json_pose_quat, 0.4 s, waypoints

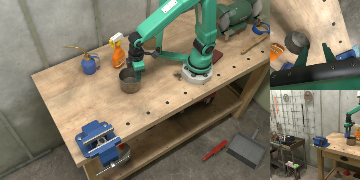R 241 -295 176, 0 0 -100, 88 48 0, 44. Camera 1057 -116 1119, -61 -14 -78, -22 97 0
{"arm": {"position": [0.241, -0.295, 0.176], "rotation": [0.003, -0.510, -0.860, -0.001], "gripper": 0.044}}

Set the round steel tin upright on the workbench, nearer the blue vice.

{"arm": {"position": [0.222, -0.321, 0.119], "rotation": [0.000, -0.559, -0.829, 0.000]}}
